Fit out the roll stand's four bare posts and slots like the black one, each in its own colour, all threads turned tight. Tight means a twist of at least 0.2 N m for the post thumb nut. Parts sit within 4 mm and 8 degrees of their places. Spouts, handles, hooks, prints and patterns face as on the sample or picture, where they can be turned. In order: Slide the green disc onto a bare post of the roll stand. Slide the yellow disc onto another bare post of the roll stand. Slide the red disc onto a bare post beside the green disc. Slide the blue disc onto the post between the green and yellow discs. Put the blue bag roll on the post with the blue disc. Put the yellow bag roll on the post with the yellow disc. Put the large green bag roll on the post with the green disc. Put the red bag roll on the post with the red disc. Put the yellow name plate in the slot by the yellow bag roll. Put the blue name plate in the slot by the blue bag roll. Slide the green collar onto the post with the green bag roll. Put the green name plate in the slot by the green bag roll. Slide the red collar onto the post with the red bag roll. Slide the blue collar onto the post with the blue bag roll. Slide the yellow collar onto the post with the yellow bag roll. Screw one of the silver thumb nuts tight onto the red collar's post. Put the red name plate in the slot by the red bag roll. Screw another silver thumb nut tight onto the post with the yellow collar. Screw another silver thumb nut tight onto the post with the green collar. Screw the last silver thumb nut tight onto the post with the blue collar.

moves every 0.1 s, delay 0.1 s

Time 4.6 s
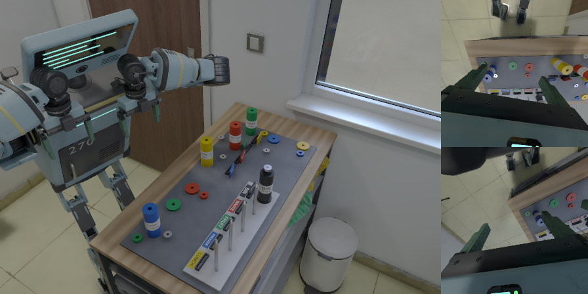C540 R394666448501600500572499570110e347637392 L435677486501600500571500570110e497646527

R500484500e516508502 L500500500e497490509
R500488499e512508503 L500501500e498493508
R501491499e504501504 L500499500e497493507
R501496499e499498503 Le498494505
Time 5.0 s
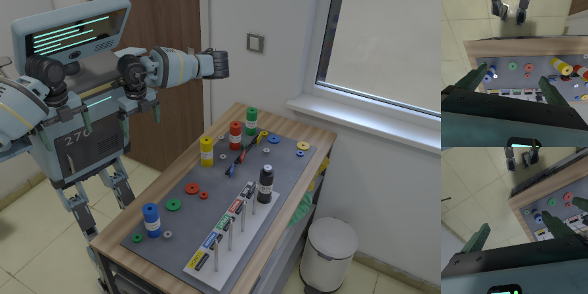C540 R394659448501600500572499570110e354640393 L435677486501600500571500570110e496641531

R501501499e499501500
R501502499501500501500e500502499
hold
hold
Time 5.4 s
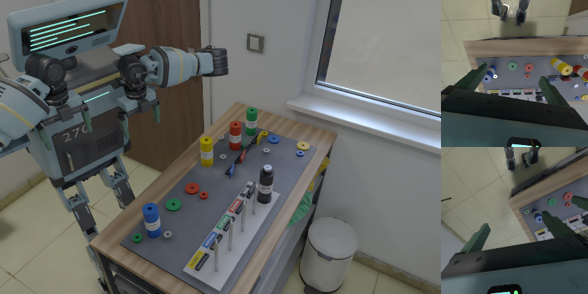C540 R395659448500600501572499570110e354641393 L435677486500600500571500570110e495641532

hold
R497501492499499499500e488498497 L503508498498499498461
R494503483e474496494 L507519494497498495500
R490506472499498499500e459495492 L512530490495497493500
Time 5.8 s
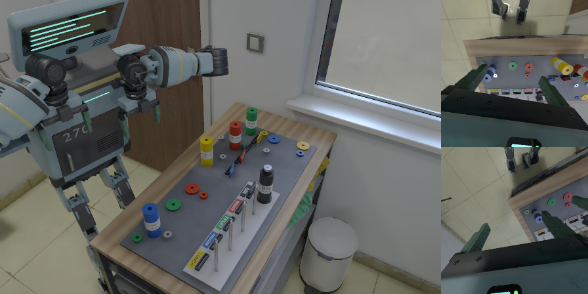C540 R394659446501600500571499570110e349640391 L437680485503600498571500571097e496642532

R487508463499497499500e449495493 L515538488493496491500
R485509458499496499500e446497496 L518543487492496489500
R484508456498496498500e446498500 L519544486491495489500
R484509456498496498500e448499503 L519545486491495489500
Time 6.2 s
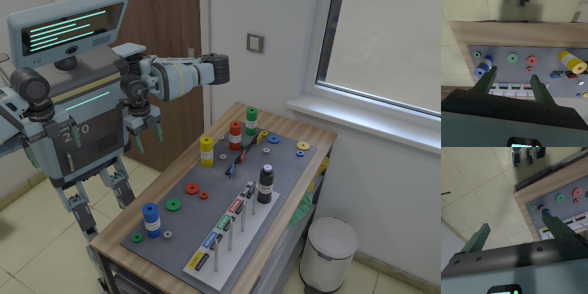C540 R388663429502600499568499574110e325639389 L444697479517598488566498575071e497651531

R485509455498495498500e453502505 L519546486491495488500
R485510455498496499500e461509504 L518546486491495488500
R485509455498496499500e469515503 L518544486490495489500
R486509458498496499500e476515503 L518546487491495489500
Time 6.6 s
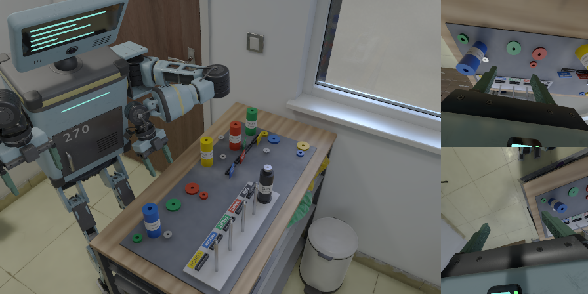C540 R381667409505600496563500578110e308642391 L452717473535591477559498581071e497662528

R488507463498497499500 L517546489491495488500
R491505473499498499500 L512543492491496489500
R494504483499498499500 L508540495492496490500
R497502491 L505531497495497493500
